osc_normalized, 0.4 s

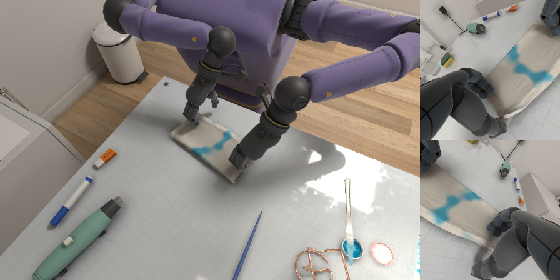R 521 115 785, -10 3 -99, 93 -35 -10, 61, tips 17 2 105, 26 78 106, 7 78 106. L 591 291 788, -10 4 -99, -93 36 11, 51, tips 17 -7 106, 26 -73 106, 7 -73 106. Camera 904 383 1366, -45 -30 -84, -50 87 -5

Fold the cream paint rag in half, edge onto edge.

[-0.171, 0.062, 0.106, 0.087, 0.247, -0.001, -0.47, 0.000, 0.000, 0.000, 0.000, 0.000, 0.000, 0.000, 0.000, 0.000, -0.169, 0.068, 0.106, 0.096, 0.241, 0.000, -0.45, 0.000, 0.000, 0.000, 0.000, 0.000, 0.000, 0.000, 0.000, 0.000]
